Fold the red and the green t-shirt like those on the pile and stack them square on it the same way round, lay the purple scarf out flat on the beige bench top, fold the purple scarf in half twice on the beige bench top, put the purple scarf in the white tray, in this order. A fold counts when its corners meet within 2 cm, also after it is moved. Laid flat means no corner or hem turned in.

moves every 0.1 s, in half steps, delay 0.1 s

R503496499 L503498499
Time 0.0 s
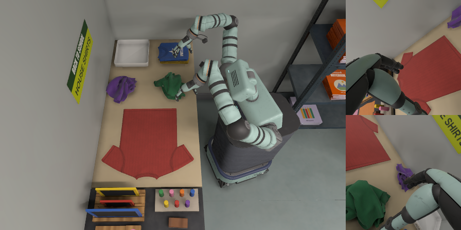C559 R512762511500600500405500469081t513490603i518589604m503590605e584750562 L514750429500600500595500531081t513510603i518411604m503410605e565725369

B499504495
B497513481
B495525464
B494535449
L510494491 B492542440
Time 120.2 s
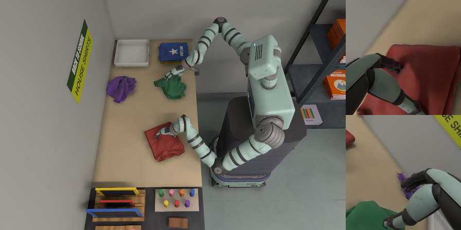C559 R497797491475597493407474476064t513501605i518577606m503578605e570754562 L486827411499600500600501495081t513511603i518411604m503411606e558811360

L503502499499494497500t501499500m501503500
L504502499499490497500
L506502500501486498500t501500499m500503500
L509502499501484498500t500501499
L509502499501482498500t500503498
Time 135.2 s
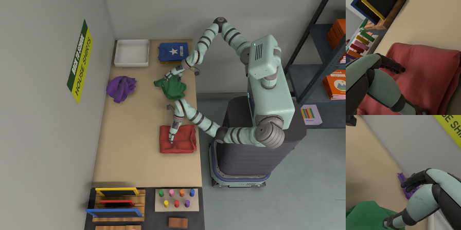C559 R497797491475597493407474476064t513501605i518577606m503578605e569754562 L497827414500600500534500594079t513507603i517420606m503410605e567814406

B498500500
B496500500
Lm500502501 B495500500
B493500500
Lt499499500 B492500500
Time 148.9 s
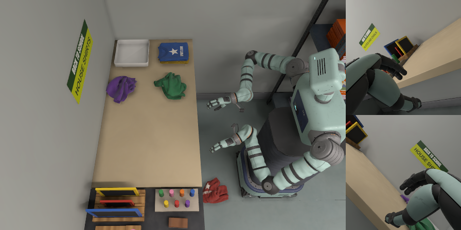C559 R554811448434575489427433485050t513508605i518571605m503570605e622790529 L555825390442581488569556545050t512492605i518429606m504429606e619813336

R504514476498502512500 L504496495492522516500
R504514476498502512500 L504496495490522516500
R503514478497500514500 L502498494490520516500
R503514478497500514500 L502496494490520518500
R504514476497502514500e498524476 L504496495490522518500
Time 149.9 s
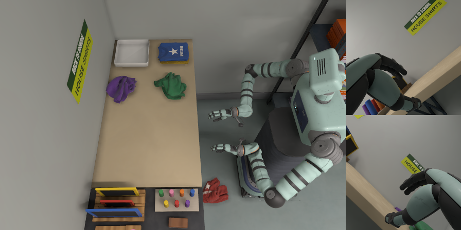C559 R555821435417554488447416491050t513508605i518571605m503570605e623807514 L555823388417555506556583502050t512492605i518429606m504429606e613793316

R503512478498500512500 L501496496490520516500
R504510482499500510500 L501498496494516513500
R504506489499502508500 L503498497495512509500
R502502494 L503496499
hold
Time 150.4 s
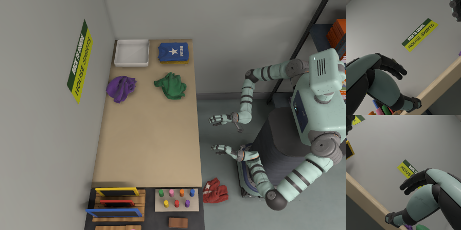C559 R555823431412547488454412492050t513508605i518571605m503570605e624811509 L555823387413547514546588490050t512492605i518429606m504429606e613789313

hold
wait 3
R501498503 L499498502
hold
R501496503
L502496501
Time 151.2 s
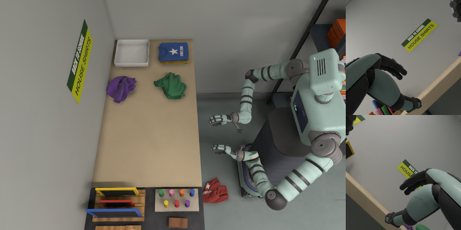C559 R555823431413547488454412492050t513508605i518571605m503570605e624811509 L555823387413547514546588490050t512492605i518429606m504429606e613788313

hold
R502496501501500496500 L502496501
R502496501501498490500
R501492503502498482500
R501490503504498476500
R502490501505498472500e484480509
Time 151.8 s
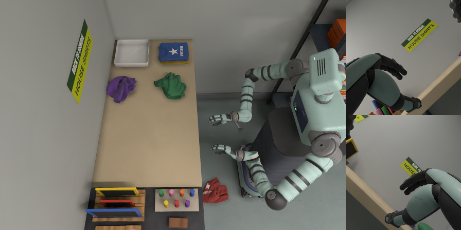C559 R555823431417554488447416491050t513508605i518571605m503570605e624810510 L555823387413547514546588490050t512492605i518429606m504429606e613788313

R501492503507498473500e482478509
R501492503505496472500e485480507
R501490503505498472500e484480505
R501490503505498472500
R501490503505498472500
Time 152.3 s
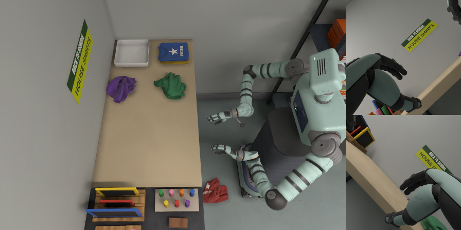C559 R555822432434574490427433485050t513508605i518571605m503570605e620805513 L555823387413547514546588490050t512492605i518429606m504429606e613788313

R501490503505498472500
R502492501505498472500
R501492503506498470500
R501492503506496470500e473472497
R499492502505496472500e473470497
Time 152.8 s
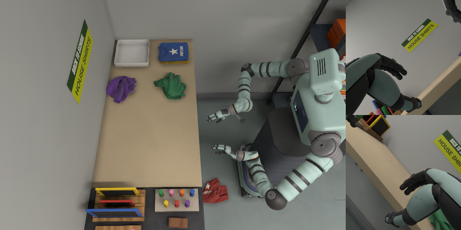C559 R556821433457590493412456480050t513508605i518571605m503570605e615800512 L555823387413547514546588490050t512492605i518429606m504429606e613788313

R499492502505498472500e475474492
R501492503505498472500e476474490
R502494501505498472500
R499492502505498472500
R499492502506498470500
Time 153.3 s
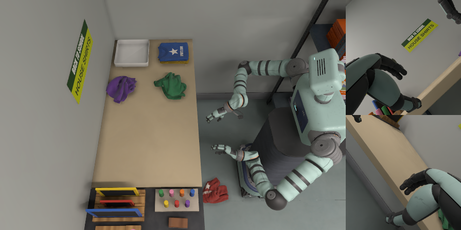C559 R556820433482598497404482476050t513508605i518571605m503570605e609793511 L555823387413547514546588490050t512492605i518429606m504429606e613788313

R501494503506498470500
R502494501505498472500
R502492501504498476500
R502492501504498482500
R502494501501498490500
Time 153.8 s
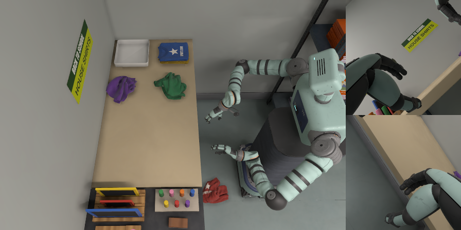C559 R557819434509600502404509474050t513508605i518571605m503570605e603786507 L555823387413547514546588490050t512492605i518429606m504429606e613788313

hold
hold
L504480495500500494500t500497500i500502500m500503500
R502498501 L506462489499500485500t500495500i500505500m500505500e494458479
L510448484497500478500t500495500m500505500e494440473
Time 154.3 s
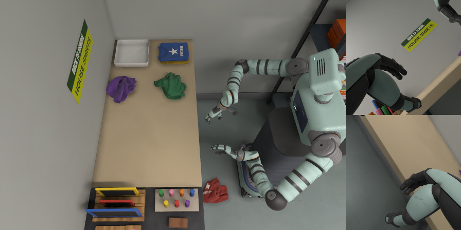C559 R557819434513599503405514473050t513508605i518571605m503570605e602785507 L555822387414549514548587490049t512492605i518429606m504430606e613787312

L510438482496500475500t500495500i500505500m500505500e500432468
L511434480496500473500t500499500i500501500m500501500e505426468
L513432481496500473500t500494499i500505499m500503499e506422470
L514430484497500472500t500499500i500502500m500502500e509420473
L512430483495500471500t500496499i500504499m500502499e514418477
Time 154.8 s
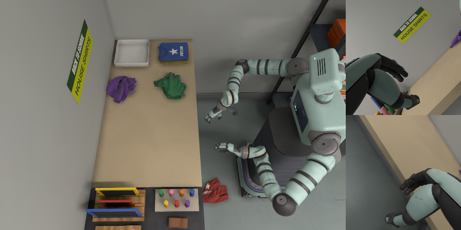C559 R557819434513599503405514473050t513508605i518571605m503570605e602785507 L558806382428568512567573488038t513486605i518435605m504435605e613768304

L513428481494500473500t501490498i500507499m500504499e520414479
L515426482496500473500t500501500i500499500m499500500e525416483
L517426482497500472500t500503501i500498501m500499501e530416485
L515426482495502471500i500496501m500498501
L515424482493502472500
